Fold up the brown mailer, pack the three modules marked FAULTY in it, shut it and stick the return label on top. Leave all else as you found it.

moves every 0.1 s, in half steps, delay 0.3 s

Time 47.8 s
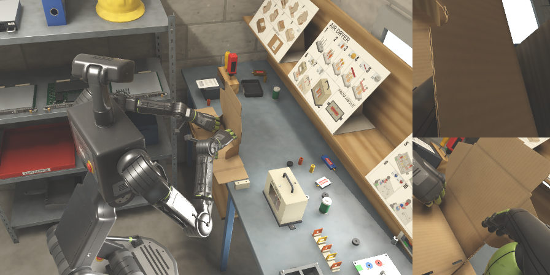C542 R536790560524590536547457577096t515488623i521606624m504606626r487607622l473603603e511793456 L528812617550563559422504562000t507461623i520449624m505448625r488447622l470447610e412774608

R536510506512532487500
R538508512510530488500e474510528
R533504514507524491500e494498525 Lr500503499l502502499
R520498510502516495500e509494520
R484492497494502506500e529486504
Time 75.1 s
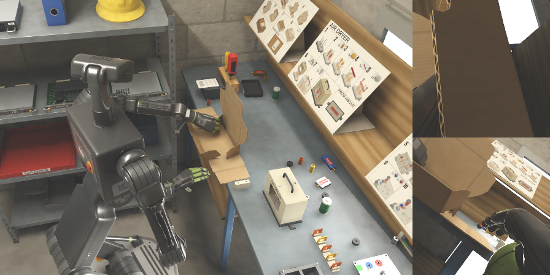C542 R510819530567564538555423532096t515488623i521606624m504607625r488607622l472603603e489800432 L528813617551563559422504562000t507461623i520449624m505448625r488448622l470448610e412774608

R551538507505500492500
R554508515
R543478512501498502500
R527456505501496504500
R514442503503498508500
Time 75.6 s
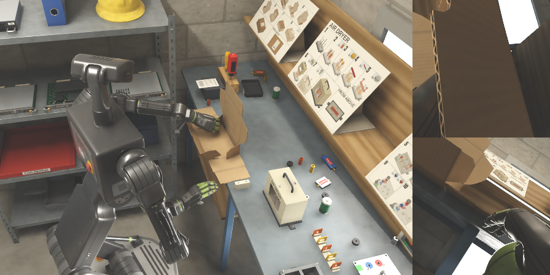C542 R523836530576549543543413525096t515488623i521606624m504607625r488607622l472603603e491800435 L528813617551563559422504562000t507461623i520449624m505448625r488448622l470448610e412774608

R506432506506500511500
R502428512507502512500e514490491
R499430520507504514500m500503499e511496502
R496434531509504518500
R495438540511502519500i501504499
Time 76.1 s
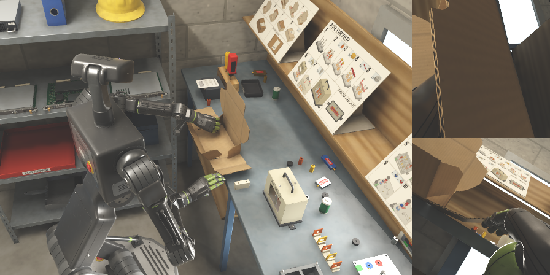C542 R528822531571553546548415523096t515488623i521604624m504605626r488607622l472603603e496797432 L529813617551563559422504562000t506461623i520449624m505448625r488448622l469448610e412774608

R493442545513500519500i502505499m500499500
R491446546513502519500i502505498
R490454550511508519500e488516562
R489464559511512517500i501502499e482518579
R490470565512514517500e472518589
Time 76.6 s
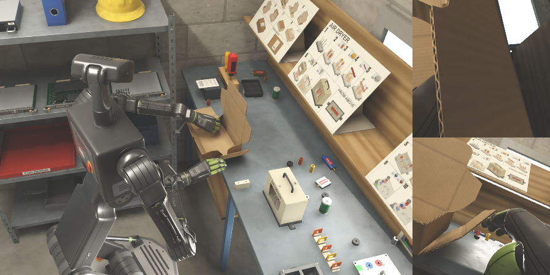C542 R526805541563560550563423513096t515488623i521606624m504607625r488607622l472603603e497798437 L529813617551563559422504562000t507462623i520449624m505448625r488448622l470448610e413774608

R493472564512512517500e473512584
R510476558511500519500i501505498e497500556
R527484552509484520500e525488527
R534490541502476516500i501505498e539484509
R530494532491476512500e542482504
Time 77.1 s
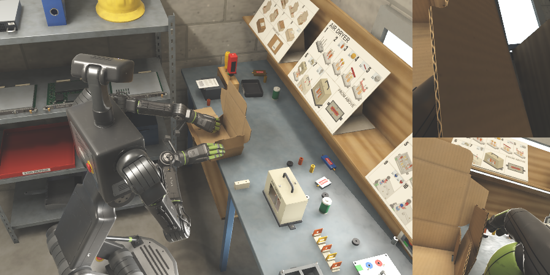C542 R523796557557564552576435498096t515488623i521604625m504606625r488607622l472603603e491802458 L529813617551563559422504563000t507462623i520449624m505448625r488448622l470447610e412774608

R515498529480480503500e537480514
R502500529471484498500
R497504527467488497500t501502501
R497508522466492500500
R500510519464496500500t501503501i502503499
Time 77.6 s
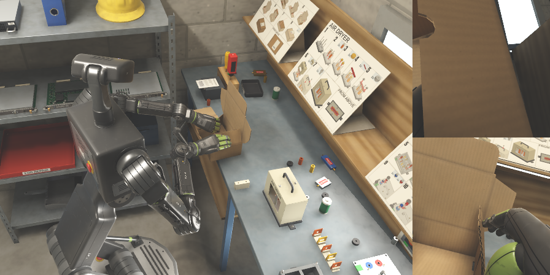C542 R529795567539574555581444518096t514486622i521606624m504606625r488607622l472603603e500798463 L529813617551563559422504562000t507462623i520449624m505448625r488448622l470448610e412774608

R500512519461498499500t501503501
R500514513461500497500i502502499
R501514508461500497500i502501500e509480543
R502516506463500496500i502500500e510478541
R501518502464498496500
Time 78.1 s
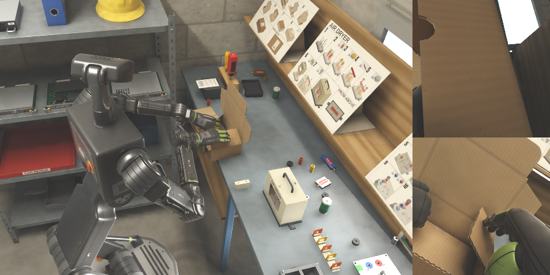C542 R528797572537588530579453539096t515488623i521608623m504606625r488607622l472603603e504793474 L529813617551563559422504562000t507462623i520449624m505448625r488448622l470448610e412774608

R497516492469490496500i501500500
R493512486474480499500t500499500
R491510480480472503500t499499500i500499501
R487508477484468504500i500497501
R496508478489466506500i500496502
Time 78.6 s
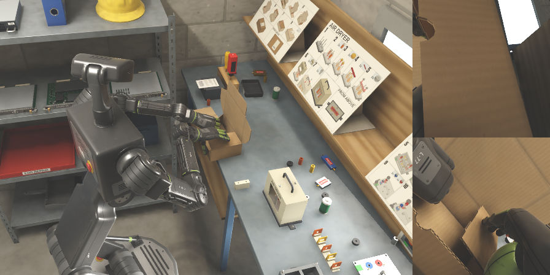C542 R528801571541591504574464557096t516489623i522609623m504606625r488607622l472603603e506789483 L529813617551563559422505563000t507462623i520449624m505448625r488448622l470448610e412774608

R506510481493464509500t500499500i500494502
R511508483493464511500i499493503m501496501
R512508485495468510500i499494502
R507506489496480506500m501496501
R502504493497492503500m502496501
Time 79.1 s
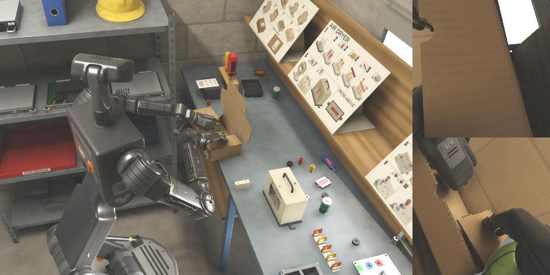C542 R527802566536593507554474580096t515488623i522608623m503609625r488607622l472603603e513788473 L529813617551563559422504563000t507462623i520449624m505448625r488448622l470448610e412774608

Ri500496501m502496501
hold
Ri501497501m501496501
hold
Ri501498501
hold
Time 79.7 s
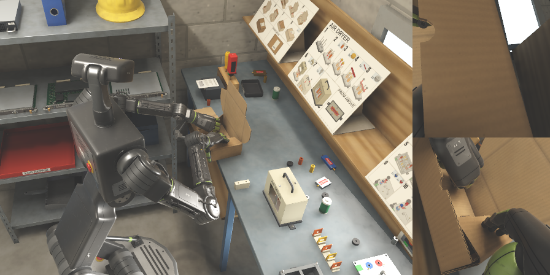C542 R529802565532594509544477587096t515488623i521605624m504607625r488607622l472603603e517786467 L529813617551563559422504563000t507462623i520449624m505448625r488448622l470448610e412774608

hold
Ri500498500
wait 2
Ri500497501
Ri500496501
Ri500495502
Ri500494502
Ri500493502
Ri500493502
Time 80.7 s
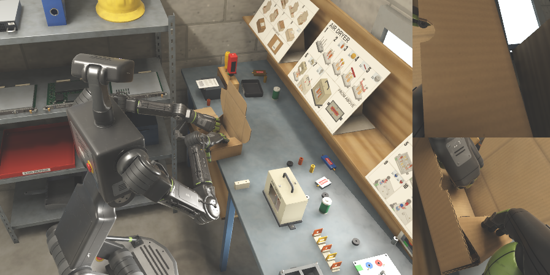C542 R529802565532594509544477587096t515488623i521604624m504606625r488607622l472603603e517786467 L529813617551563559422504563000t507462623i520449624m505448625r488448622l470448610e412774608

hold
Ri501494501
Ri501494501m500499500
hold
hold
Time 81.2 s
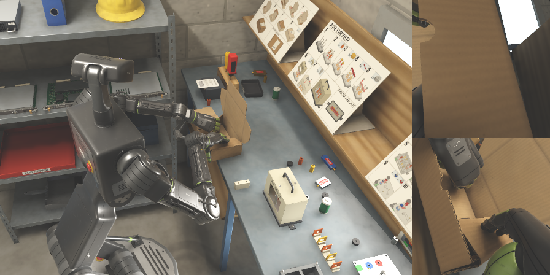C542 R529802565532594509544477587096t515487623i521601626m505605626r488607622l472603603e517786467 L529813617551563559422504563000t507462623i520449624m505448625r488448622l470448610e412774608

Ri500494501m499500500
Ri500493502m500501500
Ri500492502m500501500
R499504498
hold
Rm500501499
R499504498498498501500t500506502i500491502m500495500r500494500l500495503
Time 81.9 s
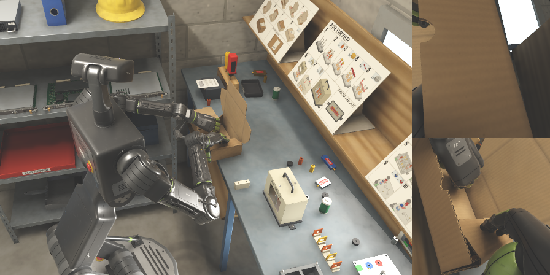C542 R529802565532594509544477587096t515487623i521599626m504605626r488607622l472603603e517786467 L529813617551563559422504563000t507462623i520449624m505448625r488448622l470448610e412774608

R506504498496486501500t500512501i500488500m500488500r500488500l500490505
R514504497494472502500t500511501i500490499m500488500r500489500l500490505e532476476
R518504496494466502500t500511500m500488500r500489500l500490504
R519506495492466501500t500511500i500507500m500503500r500489500l500496502
R519506495492466501500t500506501i500498501m500499501r500496500l500499500
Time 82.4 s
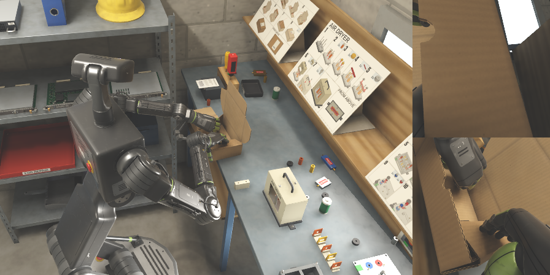C542 R529802565531595510537478590084t515497625i521594626m504598625r488597622l472596607e518785466 L529813617551563559422505563000t507462623i520449624m505448625r488448622l470448610e412774608

R520504497492466503500t500502501m500499500
R520506497492466503500t500502500i500492500m500495500r500499500l500500499
R520506497492466503500i500493500
R520504497492466503500
R520504497494466500500t500501500i500494500m500498500r500499500l499502499
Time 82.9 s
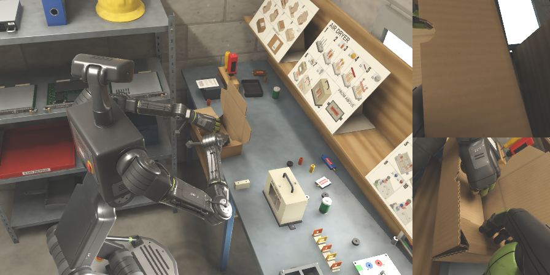C542 R533803565527595514508483598073t515507625i521594626m504595626r488589622l473588610e527777460 L529813617551563559422504563000t507462623i520449624m505448625r488448622l470448610e412775608

R520504497494470496500t500502500i500493500m500497500l499501499
R518504498496476489500l499501499
R513504500497484480500r500499500l499502499
R510506498498490471500t500501500l499503498
R508510499499494467500l499503498
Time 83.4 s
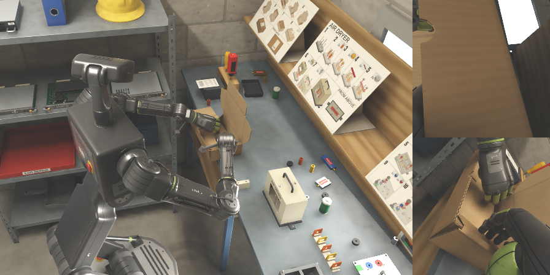C542 R538803565523596517474489596066t515510625i522591625m504590625r488588622l473584611e533769459 L529813617551563559422504563000t507462623i520449624m505448625r488448622l470448610e412775608

R508512499498496465500r500499500l499503498
R506512500500496464500l499503498
R506510500500498466500l499504498
R504508501498500477500r500499500l499504498
R504506499l499504498
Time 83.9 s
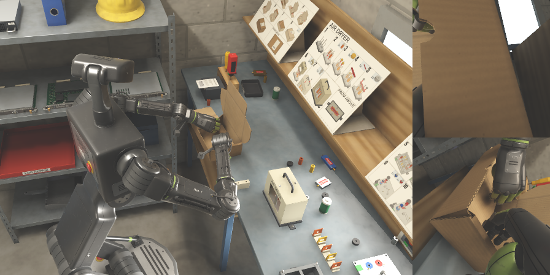C542 R541804566547586519464499593063t515511625i521589625m504589625r488587622l473582611e533768460 L529813617551563559422504563000t507462623i520449624m505448625r488448622l470448610e412775608

hold
Rr500499500l499503498
Rl499503498
R505510496l499503498
R505514496r500499500l499504498
R505518496l499504498
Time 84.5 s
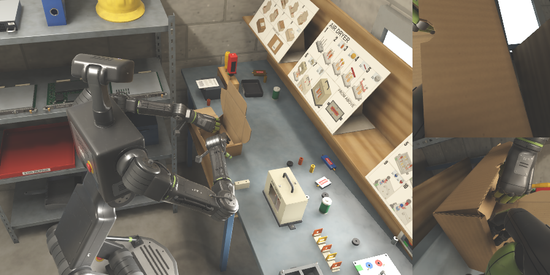C542 R541805566558579520463503593063t515511625i521589625m504589625r488585622l473583611e532770460 L529813617551563559422504563000t507462623i520449624m505448625r488448622l470448610e412775608

R503518497l499504498
R503518497
R502520495r500499500
R502518495l499503498
R502516495l499503498
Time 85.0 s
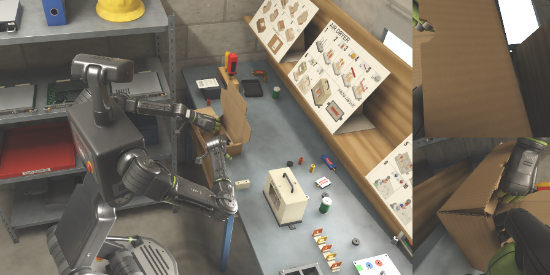C542 R542807566558579520463503593063t515511625i520589625m504589625r488584622l473583611e532771460 L529813617551563559422504563000t507462623i520449624m505448625r488448622l470448610e412775608

Rl499503498
Rt500501500l499504498
Rt500502500i501494501m500499500l499504498
Rt500504500i501493501l499504498
Rt500504500m500499500r500499500
Rt500508499i501488500m500495500r500498500l499500498
Rt500509498i501487499m500494499l499499498
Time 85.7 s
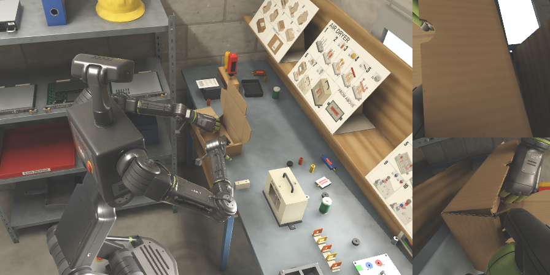C542 R542808566558579521463503593063t515512625i520589625m504589625r488584622l473583611e531772460 L529813617551563559422504563000t507462623i520449624m505448625r488448622l470448610e412775608

Rt500509498i501485499m500493499r500498500l500496498
Rt500509498i501484499m500493499r500498500l500496499
Rt500508499i501483499m500493500r500498500l500496500
Rt501508499i501483499m500493500r500498500l500496500
Rt501506499i501483499r500498500
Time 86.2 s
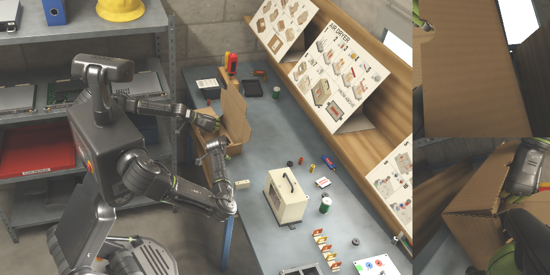C542 R541809567558579521463503593047t516523623i520586625m504583625r488582622l473581609e531772460 L529813617551563559422505563000t507462623i520449624m505448625r488448622l470448610e412775608

Rt500505499m500495499r500497500
Rt500504499i500484498
Rt500504499i500483498m500495499r500497500
Rt501508498i500479497m500491499r500497500l500496500
Rt501508497i501478496m500491498r500497499l500495500
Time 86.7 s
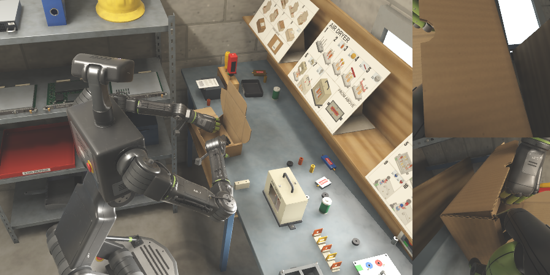C542 R541809567558579521463503593031t516534622i520581626m504578625r488578622l473575609e531772460 L529813617551563559422505563000t507462623i520449624m505448625r488448622l470448610e412775608

Rt500508497i501478496m500490498r500497499l500495500
Rt500508497i500478496r500497500l500497500
Ri500477496m500491498
R506502487t501509496r500498500
R506500487t501511496i500478495r500497500
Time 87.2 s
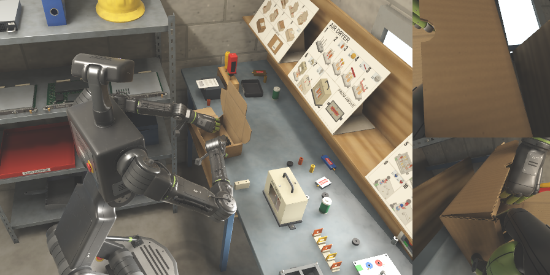C542 R541809567558579521463503593021t517540620i521578626m504574625r488574621l473570609e531772460 L529813616551563558422505563000t507462623i520449624m505448625r488448622l471448610e412775608

R508498487t501511495i500477494
R506496487t501512494i500476494m501491497r500497500
R507494489t501513494r500497499
R507494489t501513494i499475494m500490497r500497499
Rt501514493
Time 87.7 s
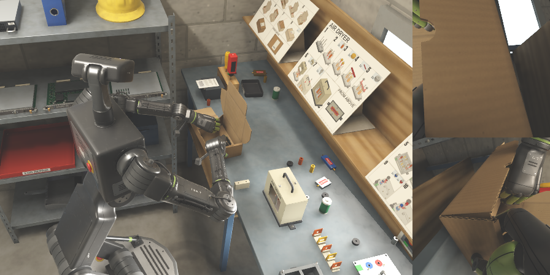C542 R541809567558579520463503593020t517540620i521577626m504573625r488570621l473569609e531771460 L529813616551563558422505563000t507462623i520449624m505448625r488448622l471448610e412775608

Rt501515493i499474493
Rt501519491i500471492m501487497r500497500l500496500
Rt502520491i500470492m501486497
Rt502521490i499469491
Rt502521489m500486496r500496499
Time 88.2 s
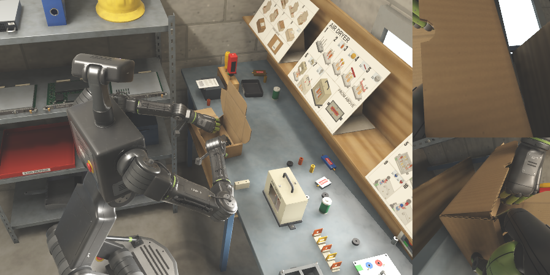C542 R541808567558579520463504593019t517541620i521576626m504573625r488568621l473569609e531771460 L529813616551563558423505563000t507462623i520449624m505448625r488448622l471448610e412775608

Rt502522488m500486495
R507496489t502523487i499469490r500495499
R508494487t502524487
hold
R509494488
R508492487
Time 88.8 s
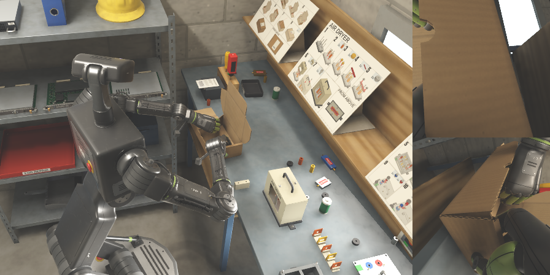C542 R541808566558579520462504593017t517542620i520575626m504572626r488567621l473565609e531771460 L529813616551563558423505563000t508462623i520449624m505448625r488448622l471448610e412775608

hold
hold
R509496490
hold
hold
R499498498500500500500
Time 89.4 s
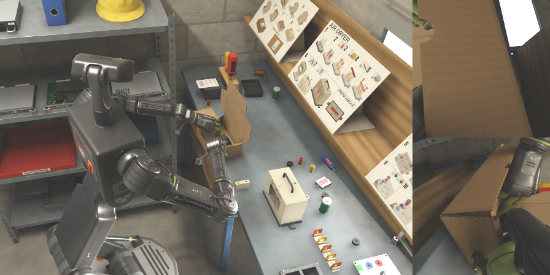C542 R541807566558579520462504592016t517542620i520575626m504572626r488568622l473565609e532771459 L529813615552563558423505563000t508462623i520449624m505448625r488448622l471448610e412775608

hold
hold
R503496497
R500498500500500500500
hold
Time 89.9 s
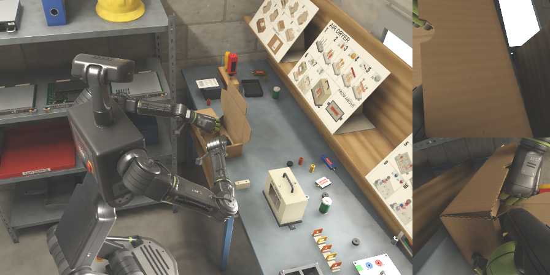C542 R541808566557579521462504592016t517541620i520574626m504571626r488567621l473565609e532771460 L529813615551563558423505563000t508462623i520449624m505448625r488448622l471448610e412775608

hold
hold
R498498501500500500500t502527486i500468490m500485495r501496499l500498500
hold
R500498500
Rt503528484i501470490r500497499l500499500
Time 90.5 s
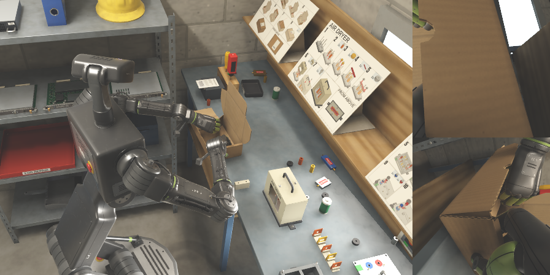C542 R541808566557579521461504592016t517541620i520573626m504570625r488566621l473565609e532771460 L529813615551563558423505563000t508462623i520449624m505448625r488448622l471448610e412775608

hold
Rt501517493i501483496m501493498r500498500
R500496500t500502500i499498500m500499500r501500500
Rt500498500i499502500m500502500r500502500l500503500
Rt499497499i499503499m500503499r500504500l500505500
Rt499489501i500504499m500506499r500507500l500511500
Rt498484502i501501499m500505499r500507500l500510500
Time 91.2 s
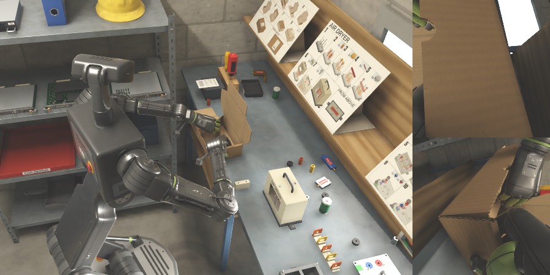C542 R541808566557580521461504592020t517538622i519574627m503570626r489565621l472563609e532771460 L529813615551563558423505563000t508462623i520449624m505448625r488448622l471447610e412775608

Rt499488502i502498499m501504499r499504500
Rt499493501i502496499m501499500
Ri502495499m500496500l500501500
Ri502495499
R500500500i501495499m500498500
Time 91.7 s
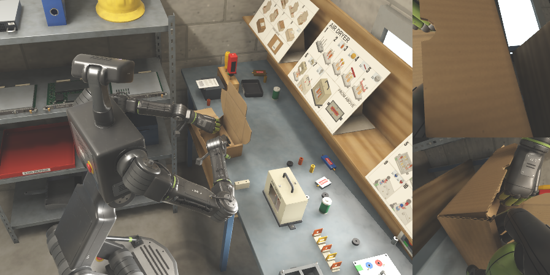C542 R541808566557579521461504592041t515523624i520580626m504578625r488574621l472575609e532770460 L529813615551563558423505563000t508462623i520449624m505448625r488448622l471447610e412775608

R503498497499504498500i500495499
R506500498i500495500
R502502506501502497500
R497506510i500495500m500499500
R496508512
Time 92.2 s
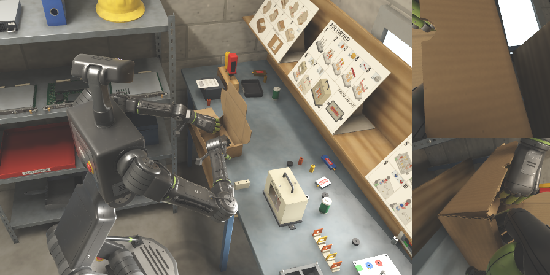C542 R542808566558579520463504593040t515521624i522577625m504574625r487573621l472576609e531771460 L529813615551563558423505563000t508462623i520449624m505448625r488448622l471447610e412775608

R496508512i499497500
hold
Ri499499500
R500500500
Ri500501500
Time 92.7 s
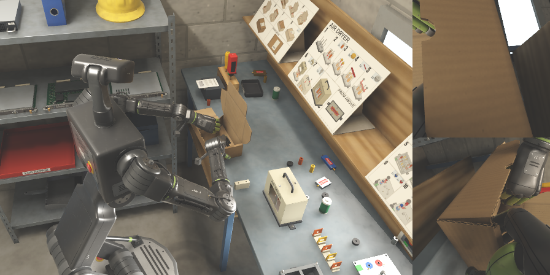C542 R541809568559579520463504593037t515521624i521573625m504573625r487573621l472576609e530772462 L529813615551563558423505563000t508462623i520449624m505448625r488448622l471447610e413775608

Rt500503500m500495500r500495500l500494500
R500500500
Rt500503500i500501500m500495500r500495500l500495500
Rt500503501m500501500r500495500l500495500
Rm500501500r500495500l500495500
Rt500504500i500501500r500495500l500495500
Rt500505500r500495500l500495500
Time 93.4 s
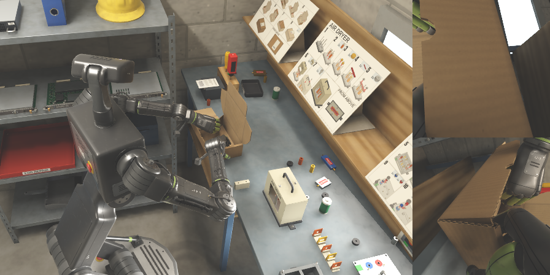C542 R541809568559579520463504593034t515524624i521575625m504570626r487569621l472570609e530772462 L529813615551563558423505563000t508462623i520449625m505448625r488448622l471447610e412775608

Rt500505500r501500500l500495500
Rt500504500r500501500l500495500
Rt500504500l500495500
Rt500505500l500495500
Rl501495500
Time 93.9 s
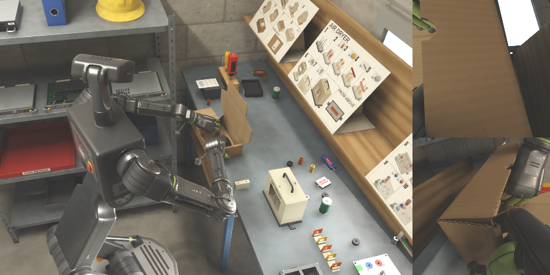C542 R541809568559579520463504593029t515529625i521576625m504571626r487564622l472562609e530772462 L529813615551563558423505563000t508462623i520449625m505448625r488448622l471447610e412775608

Rt501513496i500493500m500495499r500503500l500512500
Rt503528487i500484497m500490497l500515500
Rt505540477i500477494m501487495
R498498505t505534480i500482495m501489496
Rt504530483i499484495m500488496r501493498l501497500
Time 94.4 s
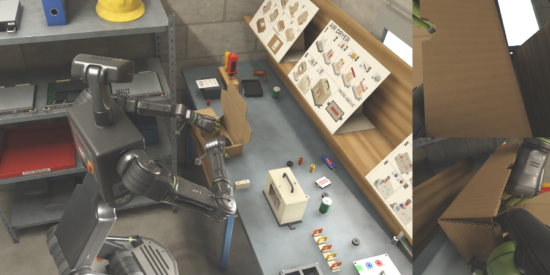C542 R541809567559578520463504593024t515534625i521575625m504571626r487566622l472558610e530772462 L529813615551563558423505563000t508462623i520449624m505448625r488448622l471447610e413775608

R496494506t504528484m500488496l501497500
Ri499485495m500488496
Rt504529484r500496499l500498500
R498496505
Rt505529483i499485495m500488495l500498500
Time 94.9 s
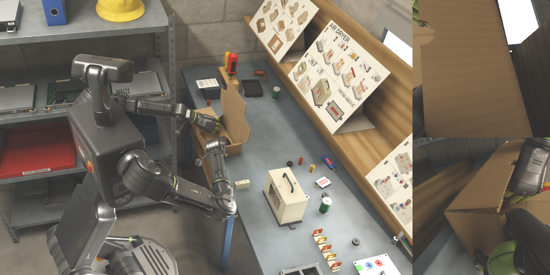C542 R542810567559579519463504593004t516546620i521564624m504564624r488564621l473568609e530772461 L529813617551563559422504563000t508462623i520450624m505448625r488448622l471448610e412774608

Rr500496499l500497499
hold
Rr501495499l500499500
hold
hold
Rr500496498l500502500
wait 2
R499504503t504528483r500495498l500499500
R500512500
R500520500
R501526497
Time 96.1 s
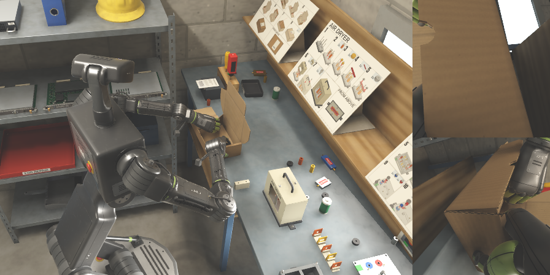C542 R542810567559579520463504593003t516546621i520564624m504563624r487563621l473565609e531772461 L529813617551563559422504563000t508462623i520450624m505448625r488448622l471448610e412775608

R503534497
R503538497t507531481m501490497r501496499
R502540495
hold
hold
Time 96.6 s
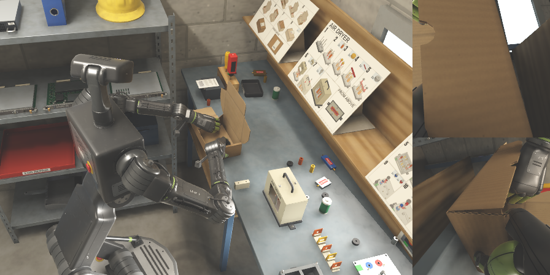C542 R541811567559578522463502593003t513546621i520564624m503563624r487563621l473564609e530773460 L528813617551563559422504562000t508462623i520449624m505448625r488448622l471448610e413774608

hold
R503544497
R503548497
hold
R505548496
R505548496492500503500
